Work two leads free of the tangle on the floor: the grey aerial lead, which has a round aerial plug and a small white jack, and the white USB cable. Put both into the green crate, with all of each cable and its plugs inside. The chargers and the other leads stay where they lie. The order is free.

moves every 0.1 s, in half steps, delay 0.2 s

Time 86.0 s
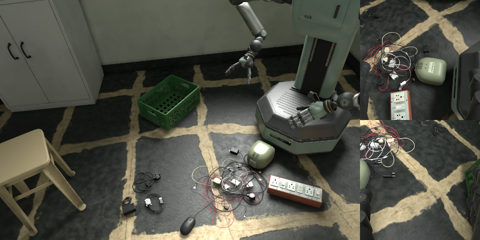C543 R568748603446557438417478552126t500425645i523574647m500574647r477574647e572651678 L621735496430562535555515582126t500576645i523426647m500426647r477426647e743690491

hold
R500498500i500503499r500503499
Ri500511495r500511495
Ri500517491r500517491 L502498500
Ri500519489r500519489 L502498500
Ri500516489r500516489
Ri500512491r500512491
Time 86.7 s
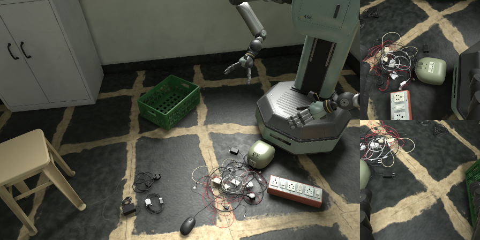C543 R567748603446557438417478552126t500425645i523586641m500574647r477586641e572650678 L621735496430563535555515582126t500576645i523426647m500426647r477426647e743690491

Ri500508493r500508493
Ri500505496r500505496
hold
R497500490500502500500t500504500m500496500 L497488494500496500500
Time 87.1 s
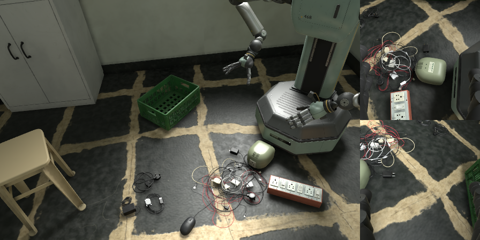C543 R567748603446557438417478552126t500424645i523601630m500574647r477601630e572650678 L621735496430563535555515582126t500576645i523426647m500426647r477426647e743690491

R492500471500506498500t500507500m500493500 L492470487502490500500
R481500443501510494500t500510500m500491500 L485448476504482499500
R472502418501514490500t500511500m500490500 L480430467506476497500
R466502403501516490500t500509500m500490500 L475418458506472497500
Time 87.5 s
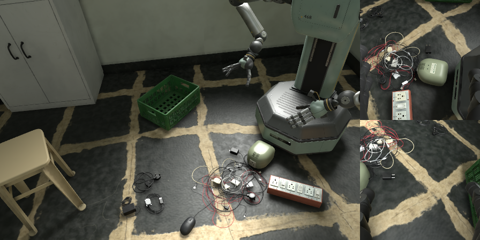C543 R566748599445558440419479554120t500430645i523603629m500568647r477603629e572652677 L620731494429562532550514585126t500576645i523426647m500426647r477426647e743689491

R465502399503516490500t500508499m500489499 L475416458508470497500
R465502399504518488500t500506499m500489499 L473414458508470497500
R465500397502518488500t500506500m500489500 L473414460506470497500
R465500395502518488500t500507500m500490500e511578445 L473416460506470499500
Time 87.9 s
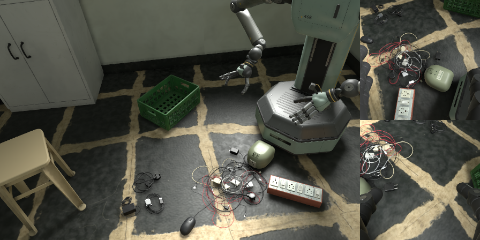C543 R558749578442563448424483563096t500441645i523603629m500555647r477603629e574662673 L614714485425563520532507595126t500576645i523426647m500426647r477426647e739688485

R465502399502518488500t500508500m500489500e509578433 L477420463508472499500
R465502397501518490500t500509500m500489500e512578423 L480430469506476499500e464462439
R465502397503516490500t500509500m500488500 L485450478504482499500e475460446
R465500399504516488500t500509500m500488500 L494472487502490498500
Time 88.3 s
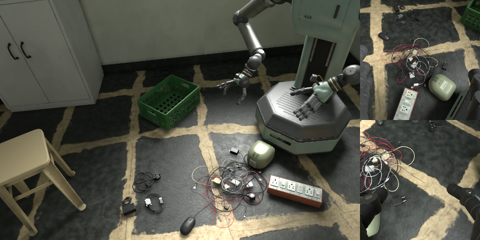C543 R551750556441568457433489573076t500448645i523603629m500542646r477603629e577678662 L609696476423563507511502599126t500576645i523426647m500426647r477426647e730685475

R465500397502518488500t500509500m500488500 L499488496
R465500397501518490500t500508500m500488500
R467502397501516490500t500509500m500488500e505542382
R465500397502518488500t500510500m500490500e502530377
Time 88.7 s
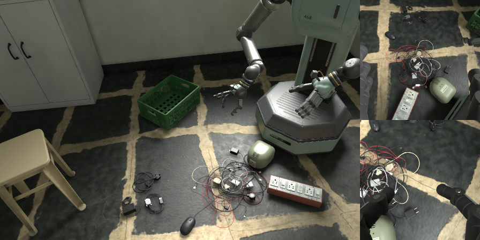C543 R543751533442574466442492581053t500457645i523603629m500528647r477603629e580694641 L607691474424564503504500600126t500576645i523426647m500426647r477426647e726679467

R463500396502518488500t500511500m500495500
R466500403501516490500t500512500m500496500
R469500411501516490500t500512499m500498500
R477500428501512492500t500513499
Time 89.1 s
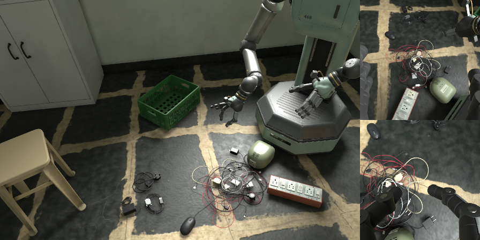C543 R535751511444579475453495588032t500468645i523603629m500518647r477603629e582702614 L607692474424564503504500600126t500576645i523426647m500426647r477426647e727679467

R484498452501508496500t500504499i500499501m500494498r500499501
R493498479t500509497i500495504m500484494r500495504
R497498494t500502500i500501500m500501500r500501500
Rt500502500i500501499m500501501r500501499
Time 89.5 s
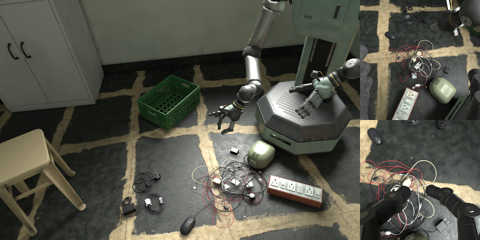C543 R530752497446582480460496592017t500479645i523602629m500513646r477602629e583701594 L607692474423564503505500600126t500576645i523426647m500426647r477426647e727679467

Rt500501501m500509503
Rt500501501
hold
hold
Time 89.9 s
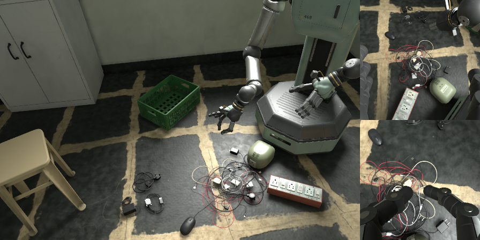C543 R530752497446582480460496592014t500482644i523602630m500513646r477602630e583701593 L607691474423564503505500600126t500576645i523426647m500426647r477426647e727679467

R500496502 L500498502
hold
hold
hold
R500502502
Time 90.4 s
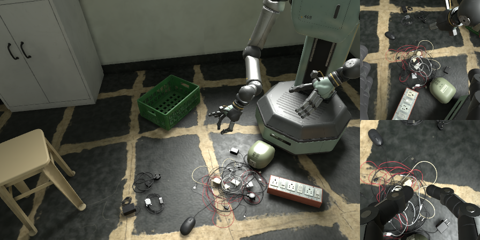C543 R530752497446582480460496592016t500482645i523602629m500516646r477602629e583701593 L607691474423564503505500600126t500576645i523426647m500426647r477426647e727679467

R500506502e498508500 L500504502e498508500
R502514502e496516499 L500514502e498518500
R502522500e498524500 L500522502e498526500
R500528500e500532498 L500528502e500532500
R500536500e500538498 L502536502e500538500
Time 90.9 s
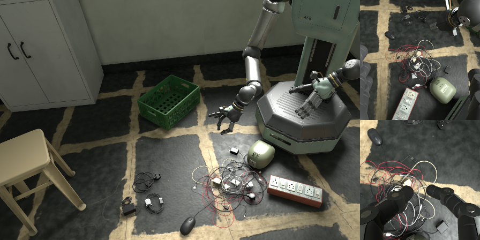C543 R530753497446582480460496592016t500482645i523602629m500516646r477602629e583703593 L607693474423564503505500600126t500576645i523426647m500426647r477426647e726681467

R500544502e502542498 L502544502e502544502
R500548502e504544497 L500548500e503546506
R500546500e504542497 L500546500e503546504
R500542500e502542496 L500544502e502542502
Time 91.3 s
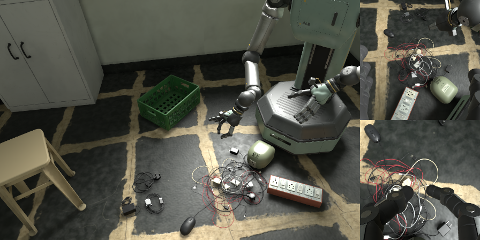C543 R530762497446582480460496592016t500482645i523602629m500516646r477602629e583711593 L607701474423564503505500600126t500576645i523426647m500426647r477426647e727689468

R500540502e502542498 L502542502e500542500
R502540502e500542498 L502540502e500542500
R502538500e500540498 L500538502e498542500
R500538500e500540498 L500538502e498542500
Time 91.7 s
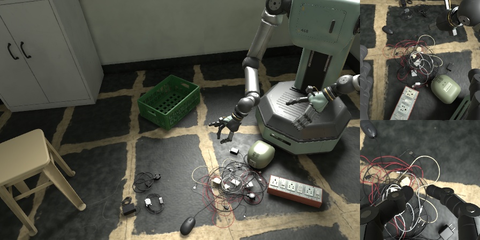C543 R530772497446582480460496592016t500482645i523602629m500516646r477602629e584720593 L607712474423564503505500600126t500576645i523426647m500426647r477426647e727698468

R500538500e500540498 L500538502e500540500
R500538502e500540498 L500536502e500540500
R500536502e500540498 L500536500e498540500
R500536500e500540498 L500536500e498540500
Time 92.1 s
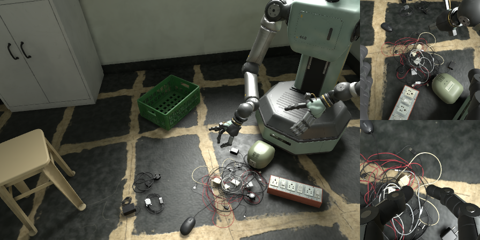C543 R530780497446582480460496592016t500482645i523602629m500516646r477602629e584729593 L607720474423564503505500600126t500576645i523426647m500426647r477426647e727707468

R500536500e500540498 L500536502e500540500
R500538500e500540498 L502536502e500540500
R502540502e500542498 L500540502e500542500
R502540500e500542498 L500542500e500542500
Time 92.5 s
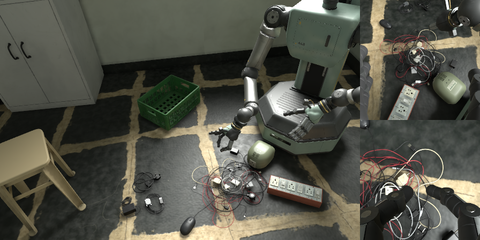C543 R530789497446582480460496592016t500482645i523602629m500516646r477602629e584737593 L607729474423564503505500600126t500576645i523426647m500426647r477426647e727716468

R500538500e500542498 L500540500e500542500
R500540500e500540498 L502540500e500542500
R500540502e500542500 L500538502e500542500
R500542502e500542498 L500540502e500542500
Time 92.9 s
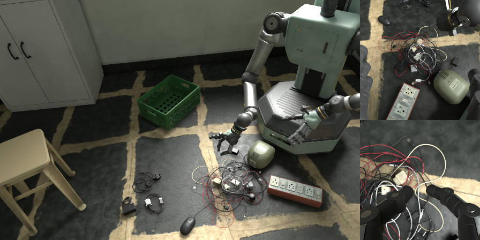C543 R530798497446582480460496592016t500482645i523602629m500516646r477602629e584746593 L607738474423564503505500600126t500576645i523426647m500426647r477426647e727725468

R500538500e500542498 L500538502e500542500
R500540500e500542498 L500540500e500542500
R500538500e500540498 L500538500e500542500
R500538502e500540498 L500540502e500542500
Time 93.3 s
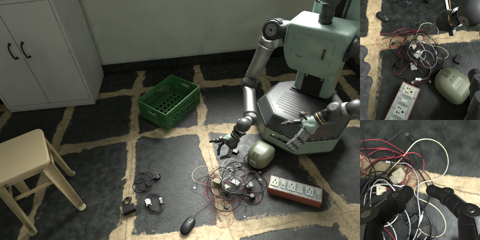C543 R530807497446582480460496592016t500482645i523602629m500516646r477602629e584755593 L607747474423564503505500600126t500576645i523426647m500426647r477426647e727734468

R500538500e500542498 L500540502e500542500
R500540500e500542498 L500538500e500542500
R500540500e500542498 L502538500e500542500
R502540500e500542498 L502540502e500542500
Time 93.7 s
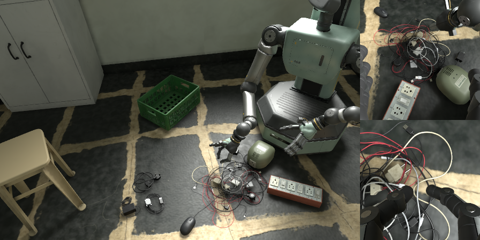C543 R530816497446582480460496592016t500482645i523602629m500516646r477602629e584764593 L607756474423564503505500600126t500576645i523426647m500426647r477426647e727743468

R500538500e500542498 L500538502e500540500
R500538502e500540498 L500538500e500540500
R500536502e500540500 L500538500e498540500
R500532500e498540500 L500532500e497538496
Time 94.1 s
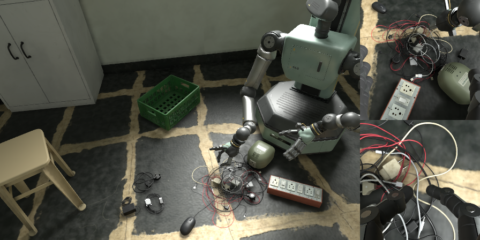C543 R530825497446582480460496592016t500482645i523602629m500516646r477602629e584773593 L607764474423564503505500600126t500576645i523426647m500426647r477426647e727751468

R500524500e494536499 L500524502e495532493
R500514500e496524499 L500514502e497522496
R500508500e500510498 L500506500e498510500
R500502500e502502498 Le500502502
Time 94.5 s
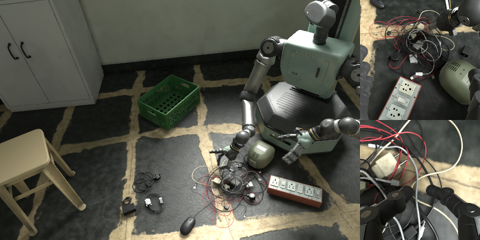C543 R530832498446582480460496592016t500482645i523602629m500516646r477602629e583781593 L607772474423564503505500600126t500576645i523426647m500426647r477426647e727759467

Re502500498
hold
hold
R501516496500504498500
R501532494500508498500
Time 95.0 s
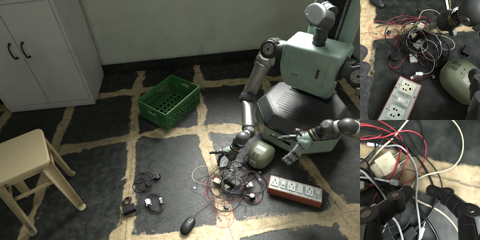C543 R530833497446582480460496592016t500482645i523602629m500516646r477602629e583782593 L607772474423564503505500600126t500576645i523426647m500426647r477426647e726761467

R501536492500508500500
R501532494500506500500
R501526496
R500522500
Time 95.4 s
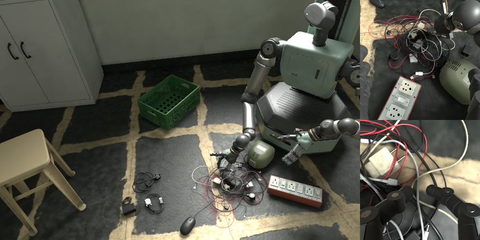C543 R530838496446582483464496593016t500482645i523602629m500516646r477602629e585783590 L607772474423564503505500600126t500576645i523426647m500426647r477426647e726761467

R502520500e502502500
R502518500e498500502
R500512502e498500502
R500510502
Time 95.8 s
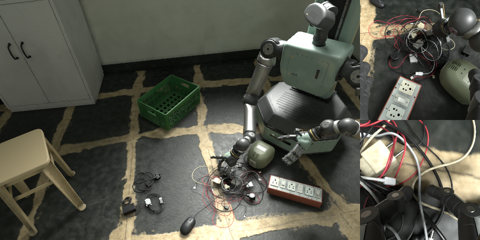C543 R530844496446582483465496594016t500482645i523602629m500516646r477602629e587783588 L607772474423564503505500600126t500576645i523426647m500426647r477426647e726761467

hold
Rt500498501
Rt500499501m500499500
Rt500503501m500496500
hold
Rt500503501m500495500
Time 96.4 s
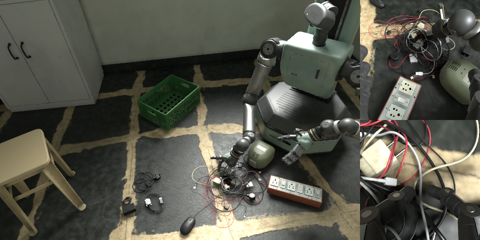C543 R530844495446582482465497594014t500484644i523602629m500516646r477602629e586783588 L607772474423564503505500600126t500576645i523426647m500426647r477426647e726761467

Rt500504500m500495500
Rt500504500m500495500
Rt500505500m500495500
Rt500505500m500495500
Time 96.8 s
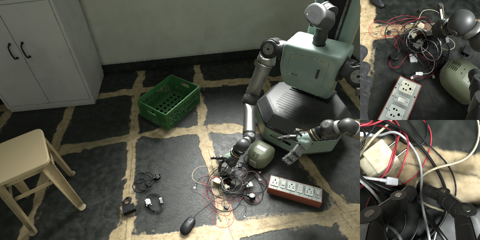C543 R530844495446582482465498594007t500486645i523602629m500511647r477602629e586783588 L607772474423564503505500600126t500576645i523426647m500426647r477426647e726761467

Rt500505500m500495500
Rt500506500m500495500
Rt500506499m500494499
Rt500507499
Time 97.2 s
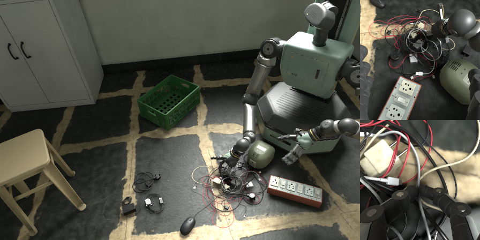C543 R530844495446582482465498594000t500488646i523602629m500506647r477602629e586783588 L607772474423564503505500600126t500576645i523426647m500426647r477426647e726761467

Rt500504498m500495498
R497508510t500508497i500498502m500490496r500498502
R493494511t500511495i500494505m500485493r500494505
R491478511t500513495m500484492
R489462507t500512495i500494505r500494505
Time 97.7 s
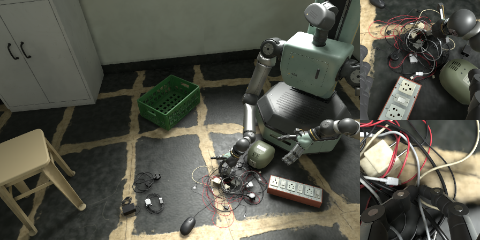C543 R530844495446582482465497594000t500489646i523601630m500504648r477601630e586783588 L607773474423564503505500600126t500576645i523426647m500426647r477426647e726761467

R489460505t500508497i500494505m500489495r500494505
R494474501t500506497i500493505m500492496r500493505
Ri500495503r500495503 L500500502
Ri500499501r500499501
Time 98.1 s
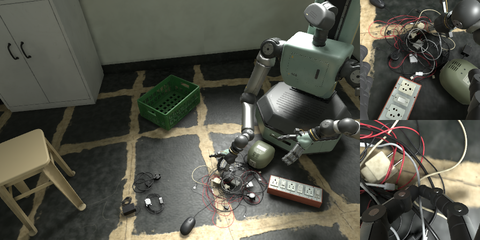C543 R528837497446582483465496594000t500490646i523594636m500504648r477594636e584782590 L607772474423564503505500600126t500576645i523426647m500426647r477426647e726761467

Ri500498501r500498501
Rt500506498i500499501r500499501 L500498500
Ri500501499r500501499
R493496507498500500500i500501499r500501499
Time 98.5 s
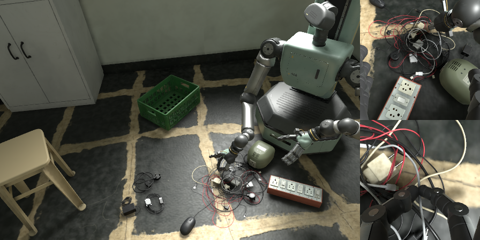C543 R528837497446582483465496594000t500490645i523590639m500504647r477590639e583782590 L607773474423564503505500600126t500576645i523426647m500426647r477426647e726761467

R475490521i500501499r500501499
R459484533498498498500i500499500r500499500
R449480538498496498500i500498501r500498501e500506532
R448474542496496498500e502506533
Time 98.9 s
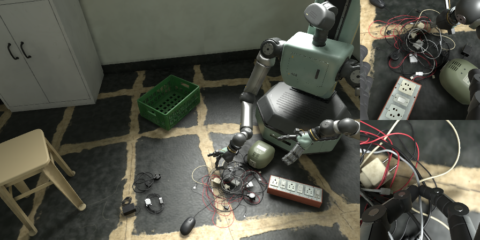C543 R524835500446582482465497594000t500490646i523591638m500504647r477591638e583782592 L607773474423564503505500600126t500576645i523426647m500426647r477426647e726761467

R452464540496496498500e506506529
R465450536499494496500e507506523
R482428530501490496500
R501410520501488496500
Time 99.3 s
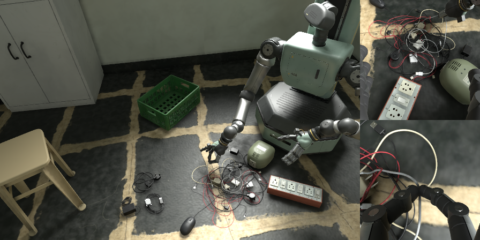C543 R514829508448583479462500593000t500490646i523589639m500504647r477589639e584784599 L607773474423564503505500600126t500576645i523426647m500426647r477426647e726761467

R517404512503486494500m500491496
R526406505503486494500t500507497i500498501m500489495r500498501
R528402504502486496500t500508497i500496502m500488495r500496502
R526410503502488496500t500509496i500494503m500487494r500494503
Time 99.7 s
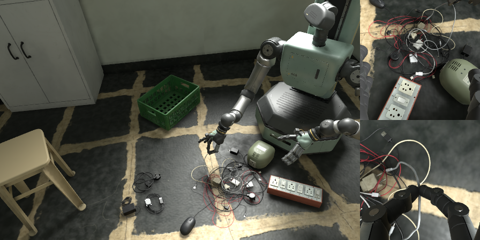C543 R515810512454585476453500588000t500490646i523589639m500504647r477589639e585785601 L607773474423564503505500600126t500576645i523426647m500426647r477426647e726761467

R520428503502490496500t500510496i500494503m500486493r500494503
R514452502501494496500t500509496i500495503m500487494r500495503
R506478501500498498500t500506497m500491496
Ri500501500m500492496r500501500
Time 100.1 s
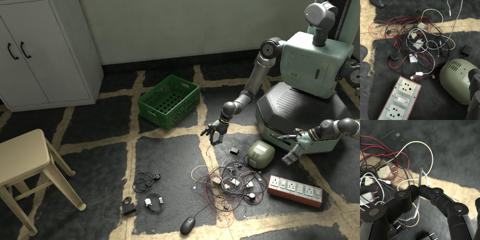C543 R520793513458587473446500584000t500490646i523583642m500504647r477583642e584784598 L607773474423564503505500600126t500576645i523426647m500426647r477426647e726761467

Ri500504498r500504498
R500498500i500505497r500505497
Rt500506498i500505497r500505497
hold
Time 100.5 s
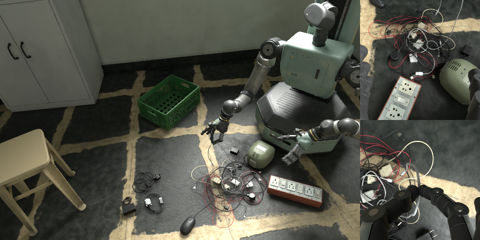C543 R521792513458587473446500584000t500490645i523583643m500504647r477583643e584784597 L607773474423564503505500600126t500576645i523426647m500426647r477426647e726761467

hold
hold
hold
hold
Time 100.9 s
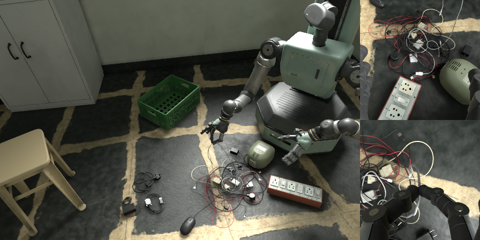C543 R521792513458587473446500584000t500490646i523587640m500504647r477587640e584784597 L607773474423564503505500600126t500576645i523426647m500426647r477426647e726761467

hold
hold
hold
hold
